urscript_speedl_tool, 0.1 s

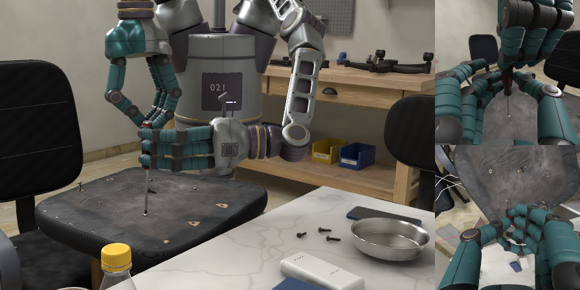R -180 251 1240, 3 100 -1, 89 -2 46, 7, tips 0 -5 224, 37 30 234, 0 30 234, -37 27 233. L -154 307 1228, -100 0 -7, -7 0 100, 24, tips 0 27 231, 37 -65 235, 0 -25 233, -37 -21 237. Camera 461, 0 25 97, 100 -1 0

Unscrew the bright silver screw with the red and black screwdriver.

speedl(in_tool([0.001, 0.000, -0.027, 0.00, 0.00, 0.00]), a=5) # right
rq_move(255) # right
set_thumb([0.000, -0.076, 0.034]) # right
set_index([0.000, 0.000, 0.000]) # right
set_middle([0.000, 0.000, 0.000]) # right
set_ring([0.000, 0.130, 0.057]) # right
speedl(in_tool([0.000, 0.000, 0.000, 0.00, 0.00, 0.00]), a=5) # left
rq_move(243) # left
set_thumb([0.000, 0.000, 0.000]) # left
set_index([0.000, 0.000, 0.000]) # left
set_middle([0.000, 0.000, 0.000]) # left
set_ring([0.000, 0.000, 0.000]) # left
